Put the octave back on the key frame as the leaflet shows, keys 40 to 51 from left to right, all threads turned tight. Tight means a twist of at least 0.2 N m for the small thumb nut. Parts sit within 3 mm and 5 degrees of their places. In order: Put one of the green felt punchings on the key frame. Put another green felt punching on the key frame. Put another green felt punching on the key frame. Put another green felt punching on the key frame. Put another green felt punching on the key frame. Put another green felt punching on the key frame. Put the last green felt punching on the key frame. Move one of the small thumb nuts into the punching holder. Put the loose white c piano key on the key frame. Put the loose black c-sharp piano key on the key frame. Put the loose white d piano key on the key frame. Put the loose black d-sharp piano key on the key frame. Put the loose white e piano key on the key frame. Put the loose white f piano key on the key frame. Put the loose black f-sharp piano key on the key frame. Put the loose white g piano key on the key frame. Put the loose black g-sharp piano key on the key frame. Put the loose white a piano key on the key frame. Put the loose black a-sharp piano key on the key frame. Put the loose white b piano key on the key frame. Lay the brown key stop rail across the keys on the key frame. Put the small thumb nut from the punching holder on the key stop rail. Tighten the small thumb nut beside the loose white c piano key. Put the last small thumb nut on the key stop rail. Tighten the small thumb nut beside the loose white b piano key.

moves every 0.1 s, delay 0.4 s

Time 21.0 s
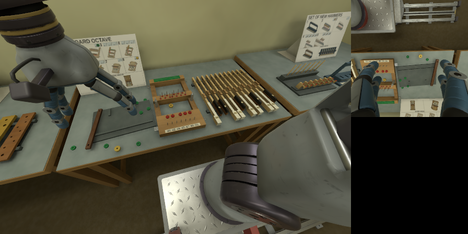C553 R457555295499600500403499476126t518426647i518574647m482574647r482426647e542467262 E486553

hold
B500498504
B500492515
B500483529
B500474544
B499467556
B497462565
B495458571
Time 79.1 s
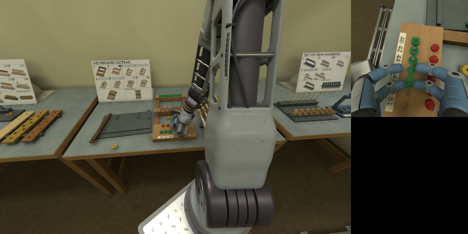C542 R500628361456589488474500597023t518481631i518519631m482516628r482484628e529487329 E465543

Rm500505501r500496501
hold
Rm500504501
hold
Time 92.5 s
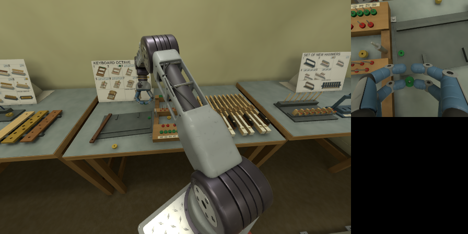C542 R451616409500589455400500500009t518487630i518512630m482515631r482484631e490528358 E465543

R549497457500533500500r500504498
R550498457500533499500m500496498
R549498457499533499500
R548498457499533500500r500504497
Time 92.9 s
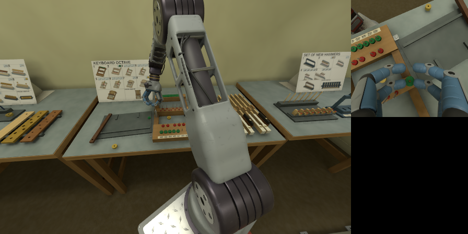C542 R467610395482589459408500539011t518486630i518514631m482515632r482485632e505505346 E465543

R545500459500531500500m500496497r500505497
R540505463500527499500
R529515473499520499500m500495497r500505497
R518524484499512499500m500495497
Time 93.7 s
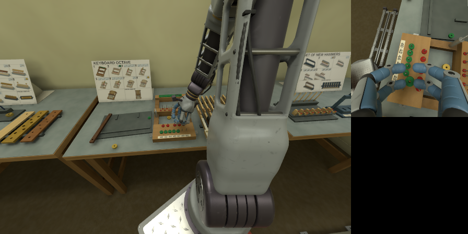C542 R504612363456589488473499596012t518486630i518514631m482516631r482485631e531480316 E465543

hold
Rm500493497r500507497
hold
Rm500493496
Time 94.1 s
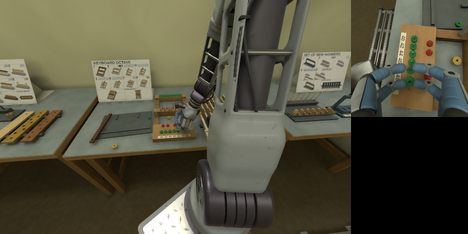C542 R506620361456589490478500598012t518486630i518514631m482515631r482485631e532482321 E465543

Rr500508496
Rm500492496
hold
R500501500
R500504500r500509496
R501507500m500491496
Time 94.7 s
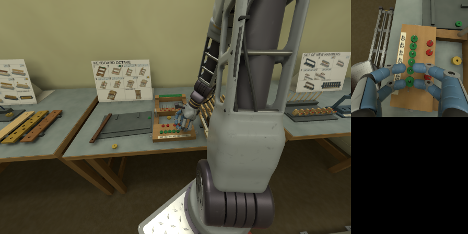C542 R506620361456589490478500598012t518486630i518514631m482515631r482485631e532483321 E465543

R501511500
R500513500t500497500i500503500m500493496r500507496
R500513500t500494500i500506500m500497496r500503496
R500510500m500498496
Rt500497500m500499497r500502496
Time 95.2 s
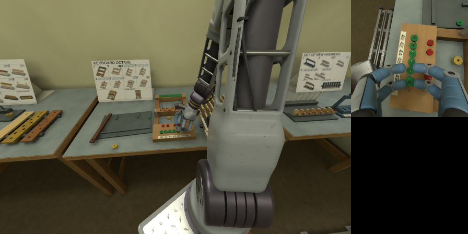C542 R506621361456589490478500598012t518486630i518514631m482515631r482485631e532483323 E465543

R500502500m500500498r500501497
Rm500501499r500501498
Rm500501500r500500499
Rm500502501r500499501
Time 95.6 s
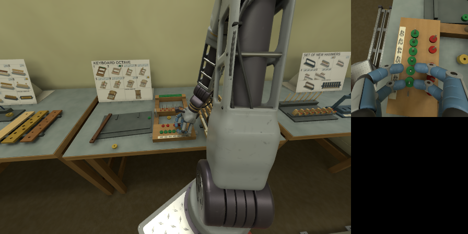C542 R506627361456589490478500598021t518481630i518518631m482515629r482484630e533486328 E465543

Rm500503503
Rr500497502
Rm500502502r500497502
R500498500
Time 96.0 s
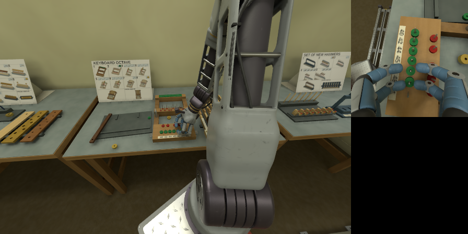C542 R506627361456589490478500598023t518480630i518520631m482516628r482484627e533486328 E465543

R500491500m500501500
R497485502t500498500i500501500m500502500r500498501
R488482507501501498500i500502500m500503500r500497501
R477483514501502497500m500502500
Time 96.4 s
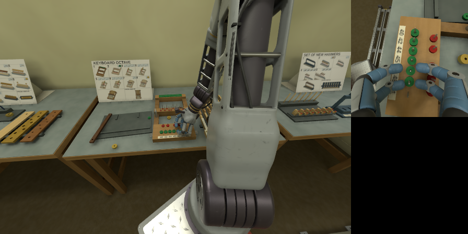C542 R506627361456589490478500598023t518480630i518520631m482519630r482482629e533486328 E465543

R464485523501503495500
R454488529501504494500
R448488531501505493500
R447488532501505493500
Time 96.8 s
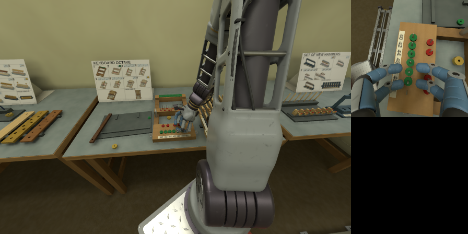C542 R504622363457590491479500598025t518479630i518520631m482520631r482480630e531483323 E465543

R447488532502505493500
R448488532502505493500
R449492531501505494500
R453500528501505494500
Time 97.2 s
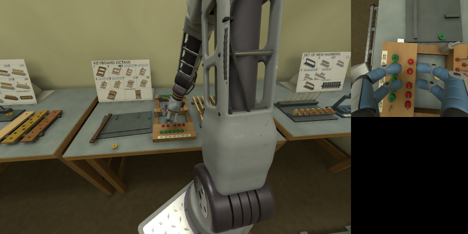C542 R486616374464593494484501599027t518479630i518522631m482521631r482478631e520483322 E465543

R463515522501504496500
R474529515501503497500
R487538508
R496537502
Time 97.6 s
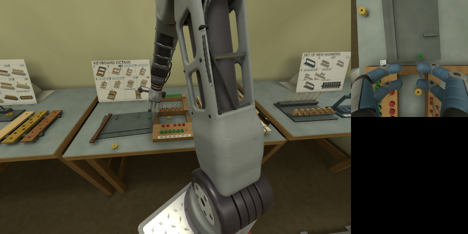C542 R464611387474597497491500600027t518479630i518522631m482521631r482478631e508487326 E465543

R500528500
R500517500
R500507500
hold
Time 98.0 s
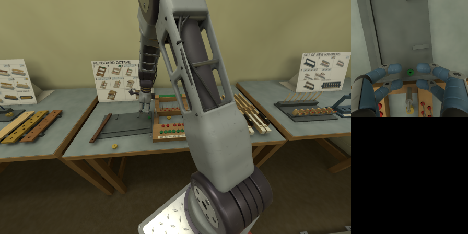C542 R453622394480598499495500600027t518479630i518522631m482521631r482478631e498497334 E465543

hold
hold
hold
R501505500
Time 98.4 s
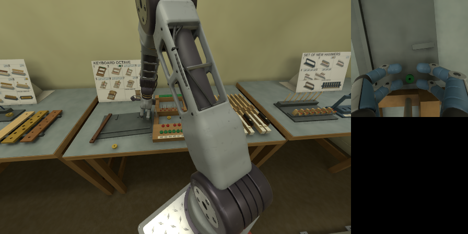C542 R452630394479598499495500600027t518479630i518522631m482521631r482478631e496501338 E465543

R501510500
R500512500
R500510500
R500506500
hold
R500502500
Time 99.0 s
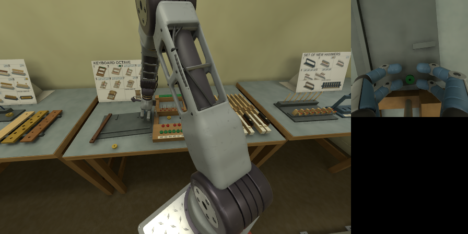C542 R453632394479598499495500600027t518479630i518522631m482521631r482478631e495502339 E465543

Rt500505500i500496499m500497500r500503500
Rt500506500i500495499m500495500r500505500
Ri500495500
Rt500503500i500495500m500496500r500505500
Rt500502500m500496500r500504500
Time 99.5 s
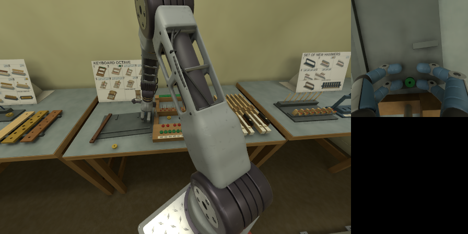C542 R453634395479598499495500600027t518479630i518522631m482521630r482478630e495503340 E465543

Rt500498500i500499500m500499500r500501500
Rt500500499i500496498m500496499r500504499
Rm500496498r500504498
Rt500503499i500496498m500494498r500506498
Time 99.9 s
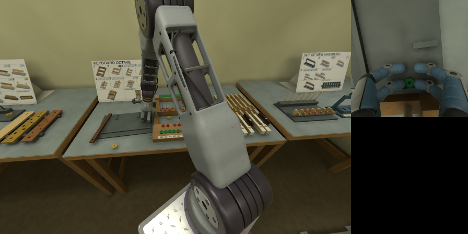C542 R453635395479598499495500600015t518485630i518516630m482517630r482482630e495503340 E465543

Ri500497499
hold
hold
hold
hold
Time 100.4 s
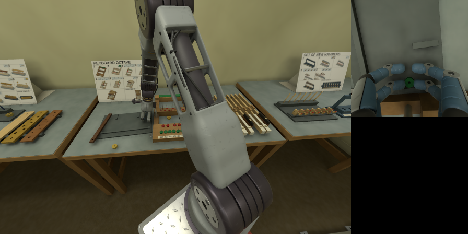C542 R453635395479598499495500600011t518485630i518512629m482516629r482484629e495503340 E465543

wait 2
R500495500
R500488500
R500482500
R500480500
R500479500
R501479500
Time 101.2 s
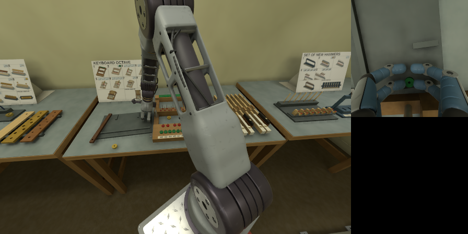C542 R453634394479598499495500600007t518487629i518510628m482515630r482484630e495503340 E465543

R503476499
R507474496500501500500
R517473491500502500500
R528476486500502500500
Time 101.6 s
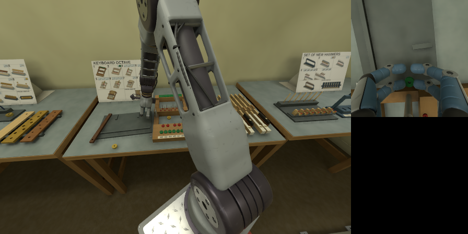C542 R453626394479598499495500600007t518487629i518510628m482515630r482484630e497498336 E465543

R541485479500503500500
R550496474499504500500
R555502471499505499500
R556503471500505499500
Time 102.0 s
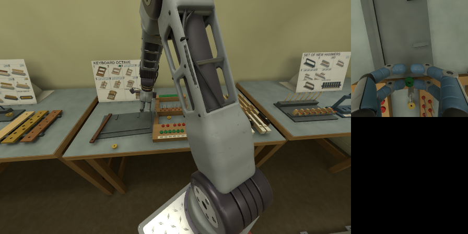C542 R456615392479598500497500600007t518487629i518510628m482515630r482484630e501492330 E465543

R556503470500505500500
R555504470499505500500
R553504471499505499500
R549504474500504499500
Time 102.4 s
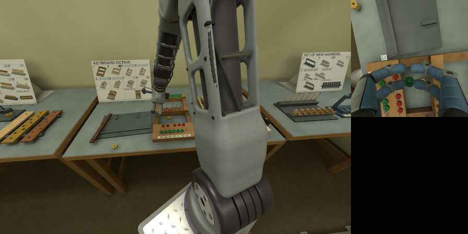C542 R476612382479598501502500600007t518487629i518510628m482515630r482484630e512484320 E465543

R538510480500503499500
R525517487500502499500
R513519493499501499500
R505515497
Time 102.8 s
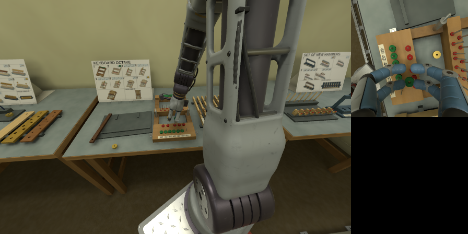C542 R500614370479598502510500600007t518487629i518510628m482515630r482484630e523478312 E465543

R501509500t500501499i500499499m500494497r500506497
Ri500498499m500493497r500507497
Rt500502499i500497499m500492497r500508497
Rt500499502i500505503m500499501r500502501
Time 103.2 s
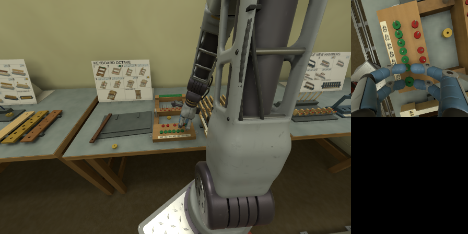C542 R512620363479598503513500599007t518487629i518510628m482515630r482484630e528478312 E465543

Rr500503500
Rt500498502r500503500
Rm500499500
Rm500498499
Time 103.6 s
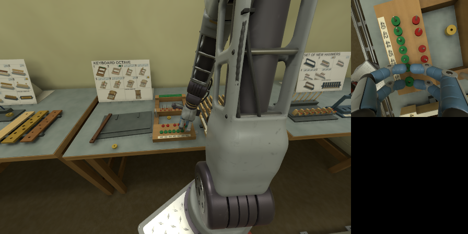C542 R512622363480598503513500599005t518488628i518508627m482515630r482484630e528479315 E465543

Rr500503499
hold
R501503500m500497499
R502506499
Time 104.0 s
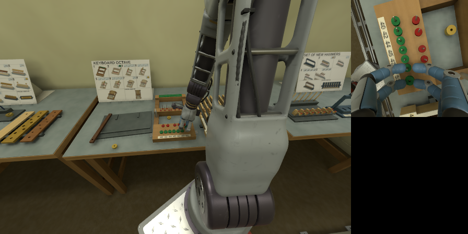C542 R512622363480598503513500599011t518486630i518514630m482515631r482485631e528479315 E465543

R501511499r500503498
R500513500t500498500i500502500m500498498r500501498
R500514500t500495500i500505500m500502498r500497498
R501510500t500495500i500505500m500504498r500496498
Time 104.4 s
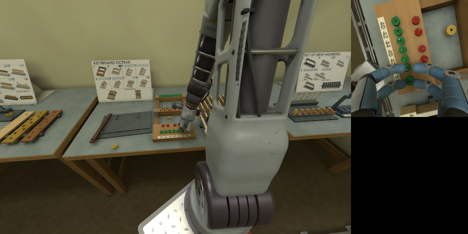C542 R512622363480598503513500599012t518486631i518514630m482515631r482485631e528480315 E465543

R500506500r500496499
R500502499m500503501r500497501
hold
hold
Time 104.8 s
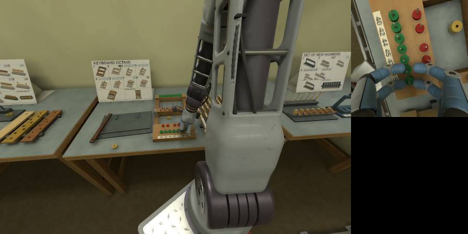C542 R512627363480598503513500599015t518484631i518516630m482515631r482485630e528482320 E465543

hold
R500492501
R499484502500501500500
R495478506500507498500
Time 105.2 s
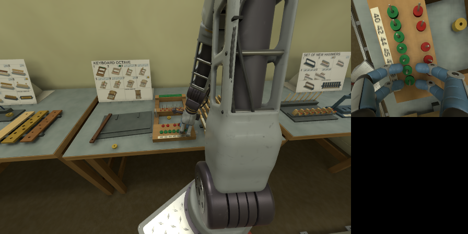C542 R513629363480598503513500599022t518481631i518519631m482519630r482481630e528483321 E465543

R490479512499515496500t500499500i500501500m500501500r500499500
R485487518498523495500t500495500i500505500m500505500r500496500
R482498523498528494500r500495500
R480503525497532494500
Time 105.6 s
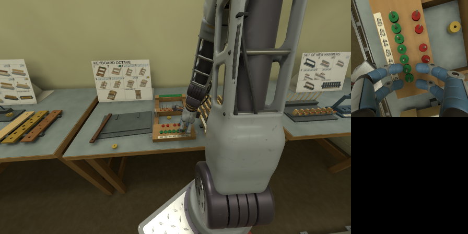C542 R512624364480598503515500599022t518481631i518519631m482519631r482480630e528481318 E465543

R479504526496534494500i500502500
R479505527495535494500
R478505528495536494500
R477505530494538495500
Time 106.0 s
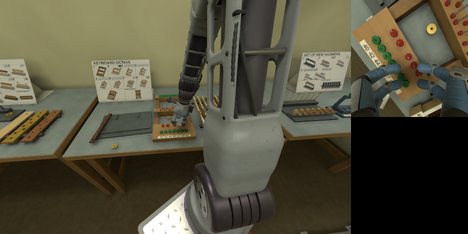C542 R506620372489599505548500588031t518476631i518523631m482523631r482477631e523480316 E465543

R480510527494534496500
R485517520495526498500
R491519512497516499500
R496517505
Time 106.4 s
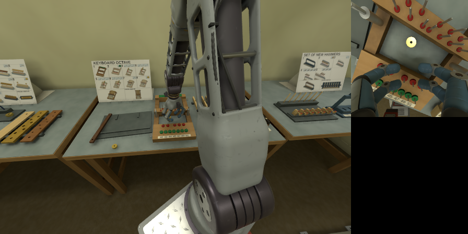C542 R497622383500600500585500553033t518476631i518524631m482524631r482476631e515486325 E465543

R499511501
hold
hold
hold
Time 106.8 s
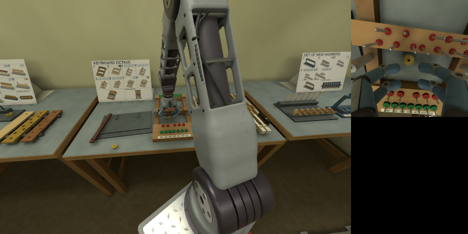C542 R491629391502600493598500522033t518476631i518524631m482524631r482476631e510494336 E465543

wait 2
R500504500
R500508500500501500500
R500511500
R499512500t500503500i500498500m500498500r500502500
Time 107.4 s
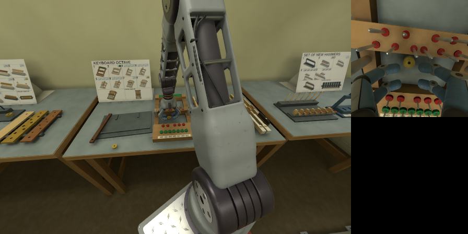C542 R491630391502600493598500522033t518476631i518524631m482524631r482476631e509496338 E465543

R499511500t500506500i500495500m500495500r500505500
R500508500m500495500
R500504500i500495500m500495500r500505500
Rt500497500i500495500m500495500r500505500
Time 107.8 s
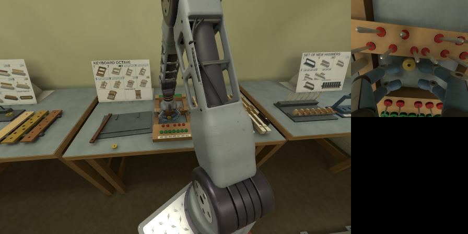C542 R491634391502600493598500521032t518476631i518524631m482524631r482476631e509497340 E465543

Rt500497500i500499500m500498500r500502500
Rt500503497i500493496m500493496r500507496
Rt500510495i500486492m500487492r500513492
Rt500513493i500481488m500482489r500518489
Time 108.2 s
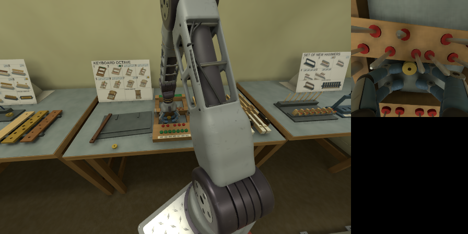C542 R491637391502600493598500521023t518481631i518520631m482519631r482481631e508499342 E465543

Ri500482490m500487493r500513493
Rt500514494i500480490m500491497r500509497
R500499500i500481491r500508498
R500493500t500512495i500483493m500493498r500506499
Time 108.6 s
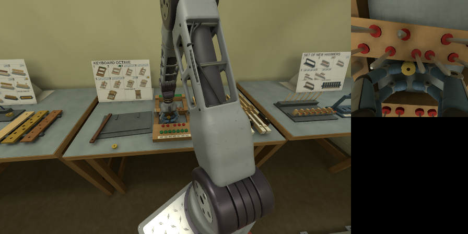C542 R491637391502600493598500521020t518481629i518517629m482509626r482490626e508499342 E465543

R500486500t500510495i500486494m500497498r500503499
R500479501t500508496i500490496m500499500r500500501
R500475501t500506497i500492497m500502501r500497502
R500473500t500504498i500494498m500504502r500495503
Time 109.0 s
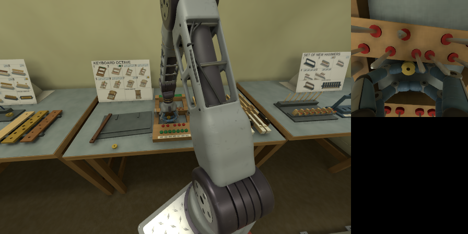C542 R491636391502600493598500521019t518481631i518516629m482506626r482494625e508499341 E465543

R500474500i500495498m500505502r500495502
R500474500t500503499i500496498m500505502r500495502
R499472500499498500500
R496470500500495500500t500502499i500496498m500503501r500497501
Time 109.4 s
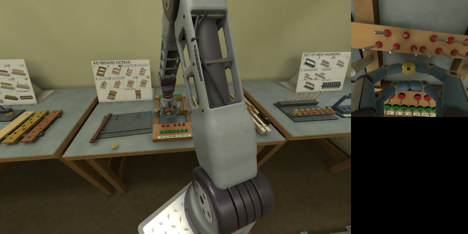C542 R491626391501600494598500521020t518481631i518517631m482508627r482492628e510493335 E465543

R492470500500490500500r500499500
R484475500500480500500t500504498i500494498m500499500r500501500
R476483499499470500500t500505497i500492496m500496498r500504498
R470493498499462500500t500507496i500489495m500494497r500506497
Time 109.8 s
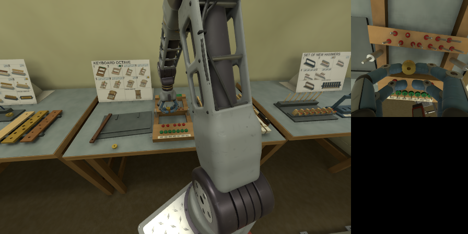C542 R491615391502600493597500523021t518481631i518518631m482512629r482487629e511490330 E465543

R467501498500458500500
R465506498500457500500
R465506498500456500500t500506497i500491496m500499500r500501500
R466507498500456501500t500505498m500501501r500499501
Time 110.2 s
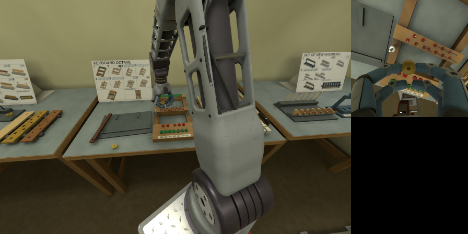C542 R483606390504600494584500555021t518481631i518517631m482511628r482489629e510487325 E465543

R467507497500457501500i500493497m500502501r500498501
R471515498500462500500t500504499i500494498m500503502r500497502
R476524499500469500500t500503499i500495498m500504502r500496502
R485536499499481501500i500496499m500504502r500496502
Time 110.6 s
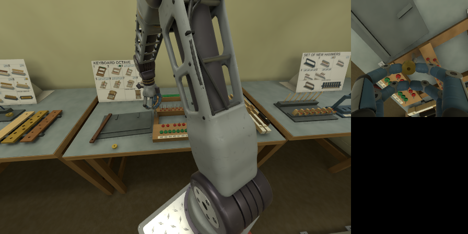C542 R468608389507600498534500594020t518481630i518517631m482508627r482492627e502489325 E465543

R492544499500491501500t500502498
R498543499500497500500t500502499i500497499m500502501r500497501
R500533499500499500500t500503499i500496498m500501500r500499500
R500522500t500504498i500493496m500498499r500502499
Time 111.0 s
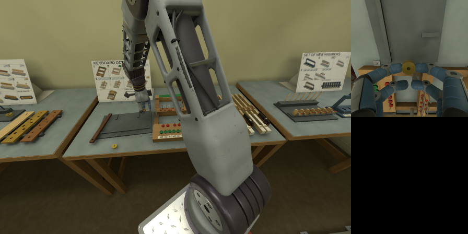C542 R457616389507600501483500599021t518481631i518517631m482511629r482489629e494493327 E465543

R500513500i500494497
R500505500t500501499i500498499m500499500r500501500
Rt500499500i500501501m500501501r500498501
Rm500503501r500497501
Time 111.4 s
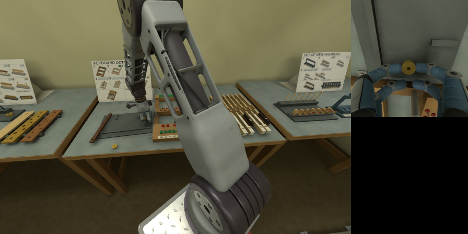C542 R456632389507600501478500598021t518480631i518518632m482513630r482486630e488501334 E465543

Rt500499500i500502500
Rt500499500i500502500m500503500r500497500
Rt500496500i500504500m500504500r500496500
Rt500494500i500506500m500509500r500491500
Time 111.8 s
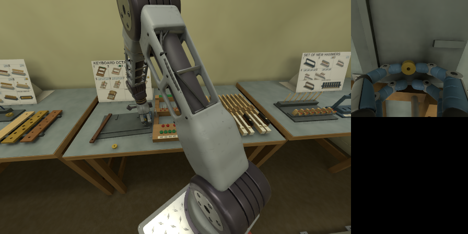C542 R456635389507600501479500598023t518479631i518518631m482512629r482487630e487503336 E465543

Rt500496500m500509501
Rt500499500i500503499r500494501
Rt500501500r500497501
Ri500500499m500502500
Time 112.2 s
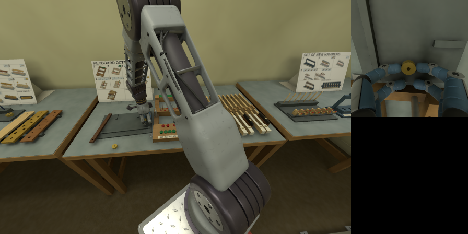C542 R456635389507600501479500598028t518477631i518521632m482516630r482483630e487503336 E465543

Rt500501500r500499500
hold
hold
hold
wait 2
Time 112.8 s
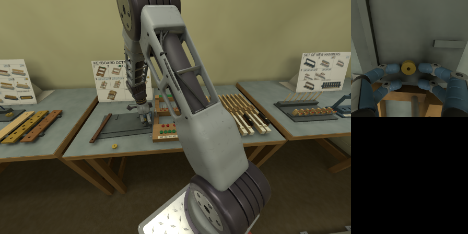C542 R456635389507600501479500598033t518475631i518525631m482525630r482476631e487503336 E465543

R500495500
R500489500
R500482500
R500479500
R500482500
R500488501
R500494500
hold
